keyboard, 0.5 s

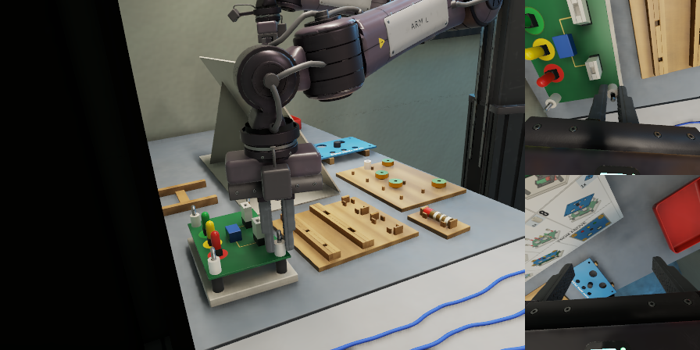R 15 110 1054, 0 100 0, 10 0 99, 110. L -2 260 442, 0 100 0, 100 0 8, 13. Base. Camera 322, -3 36 93, 100 9 0

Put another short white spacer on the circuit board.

L> r3 z15
